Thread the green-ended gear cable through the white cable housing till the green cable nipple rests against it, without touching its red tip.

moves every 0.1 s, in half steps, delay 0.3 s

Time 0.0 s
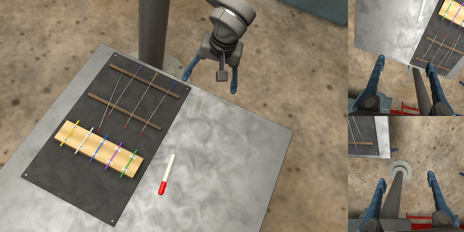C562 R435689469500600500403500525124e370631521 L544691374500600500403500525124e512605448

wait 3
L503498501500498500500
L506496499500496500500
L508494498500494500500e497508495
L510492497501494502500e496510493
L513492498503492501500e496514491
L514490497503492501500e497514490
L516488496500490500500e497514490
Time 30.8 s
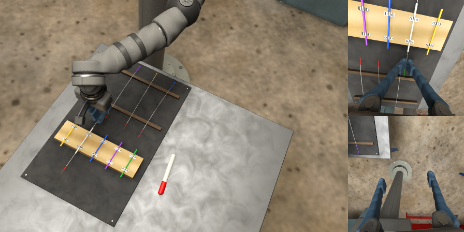C562 R435689469500600500403500525124e370631521 L462741367500600502410499544000e524672424

L498500496497500499510
hold
hold
hold
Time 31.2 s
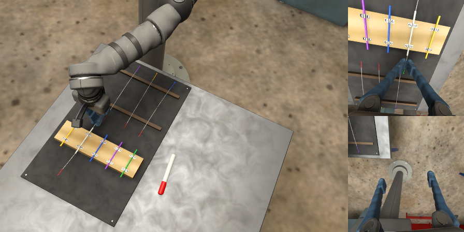C562 R435688469500600500403500525124e370631521 L461741365500600501410500544000e518670426

hold
hold
L504498507
L510492520
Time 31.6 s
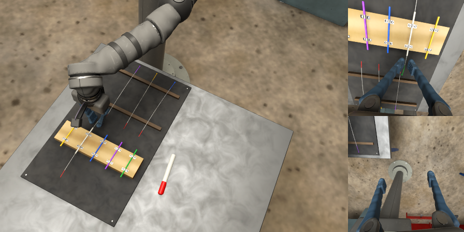C562 R435688469500600500403500525124e370631521 L461741365500600500410500545010e518670426

L518490536
L526492552
L530498559
L527502554
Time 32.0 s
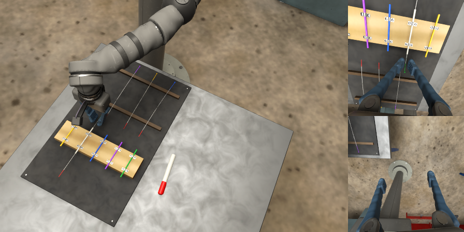C562 R435689469500600500403500525124e370631521 L462740367500600499410501544010e521671425

L520502539
L513502525
L507502514
hold
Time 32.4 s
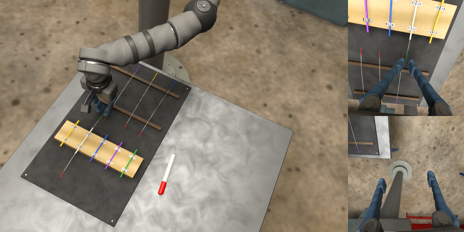C562 R435688469500600500403500525124e370631521 L466740376500600499410501545010e536673421

hold
hold
hold
hold
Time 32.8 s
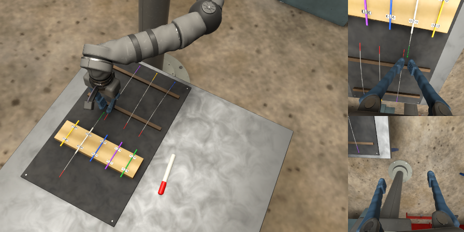C562 R435688469500600500403500525124e370631521 L468740378500600499410500544010e540673420

hold
hold
hold
L498504496494500487500
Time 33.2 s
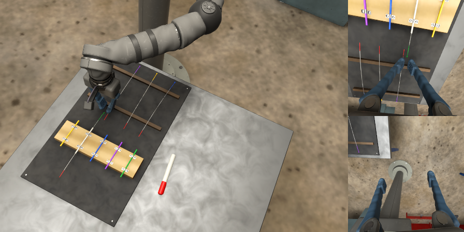C562 R435688469500600500403500525124e370631521 L468740378500600500410500544010e540673420

L496510491487500475500
L492512488483500466500
L493512486483500466500
L496506488487500473500
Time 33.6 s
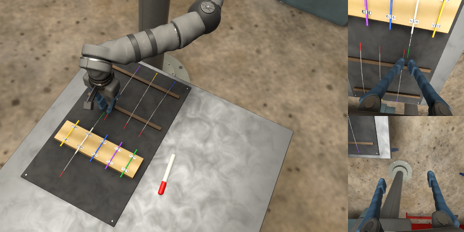C562 R435688469500600500403500525124e370631521 L468740378503600498411504545010e539673420

L498504492491500482500
L500502496495500489500
L501502497496500493500
hold
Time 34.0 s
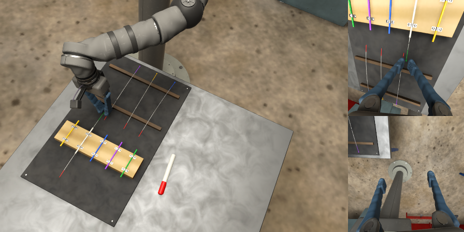C562 R435689469500600500403500525124e370631521 L466742376521597490413523543010e526672423

hold
hold
L498500501500500500490
hold
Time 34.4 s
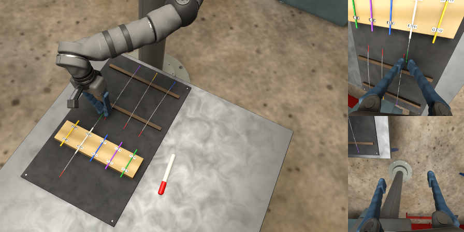C562 R435688469500600500403500525124e370631521 L467743375525596488414528543010e522672424

hold
hold
hold
hold
L500500496501500502500
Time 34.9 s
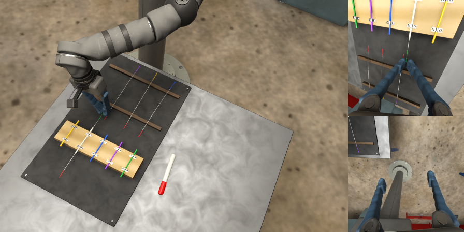C562 R435688469500600500403500525124e370631521 L466743376525596488414528543002e522672424

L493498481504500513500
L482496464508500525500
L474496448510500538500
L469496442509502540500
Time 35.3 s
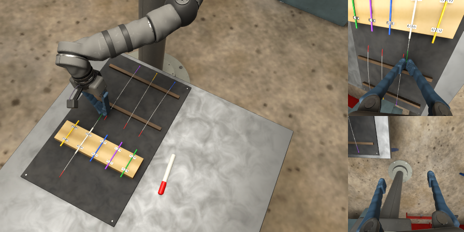C562 R435688469500600500403500525124e370631521 L466743375525596488414527543002e522672424

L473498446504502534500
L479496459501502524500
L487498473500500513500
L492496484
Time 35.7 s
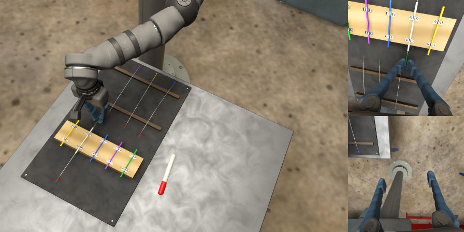C562 R435688469500600500403500525124e370631521 L462742367506600494411508544004e523672424

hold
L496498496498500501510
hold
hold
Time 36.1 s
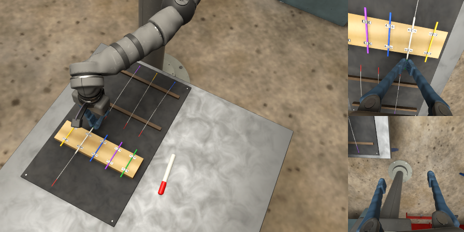C562 R435689469500600500403500525124e370631521 L460742363498600495410500544000e520672425

hold
hold
hold
L503500501
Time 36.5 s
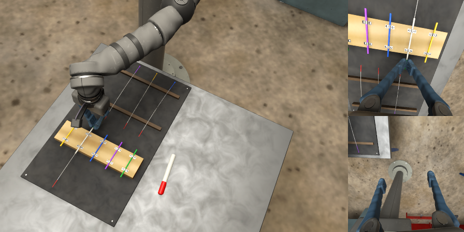C562 R435688469500600500403500525124e370631521 L460742363497600495410500544004e520672425

L504500507
L507500514
L509502518
L509502513
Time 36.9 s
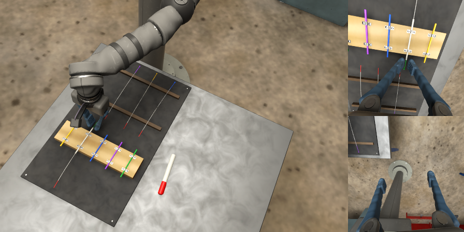C562 R435688469500600500403500525124e370631521 L460741362497600494410500544010e520672425

L504502509
hold
hold
hold
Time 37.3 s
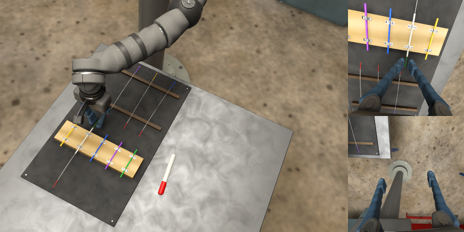C562 R435688469500600500403500525124e370631521 L461742365497600494410500544010e526673423

hold
hold
hold
hold
